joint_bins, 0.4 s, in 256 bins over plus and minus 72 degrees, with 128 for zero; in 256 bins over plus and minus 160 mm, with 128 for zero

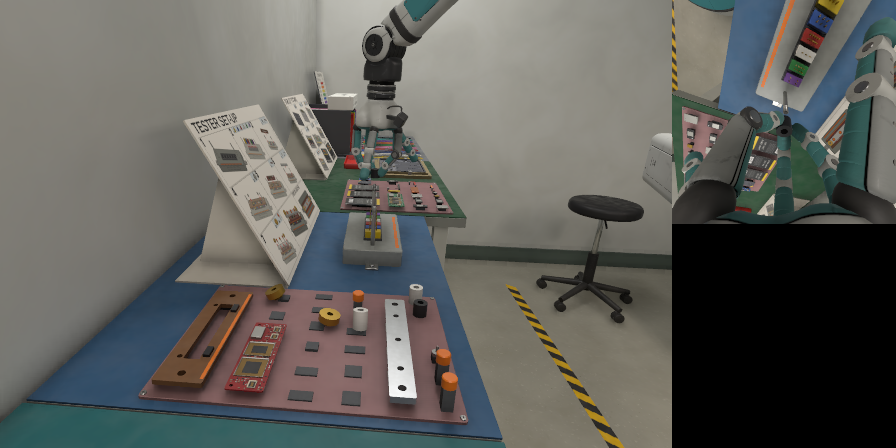R joints 16 39 89 0 50 -4, 640 -165 135, 2 -1 -100, 98 -20 3, 16, tips 0 -14 147, 110 -36 132, 9 14 148, -10 14 149, -112 -37 129. Torso joints 694. Camera 358 720 322, 37 -87 -32, -92 -40 2

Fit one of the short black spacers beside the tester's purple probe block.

127 125 135 126 118 131 3 128 128 128 128 128 128 128 128 128 128 128 128 128 128 128 128
